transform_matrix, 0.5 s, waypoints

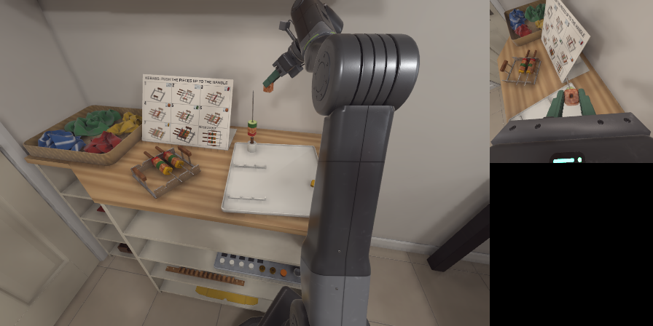R 522 462 433, -8 66 -75, 99 12 0, 28. Base. Head 40 39. Camera -103 56 673, 60 49 -63, 64 -77 0
matrix: -0.088 0.993 -0.080 0.522 0.741 0.119 0.661 0.462 0.665 -0.001 -0.747 0.433; gripper: 0.028
base: 0.000 0.000 0.000
head: 0.691 0.681

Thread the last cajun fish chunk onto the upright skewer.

matrix: -0.114 0.988 -0.103 0.504 0.732 0.154 0.664 0.516 0.672 0.000 -0.741 0.433; gripper: 0.018
head: 0.689 0.681
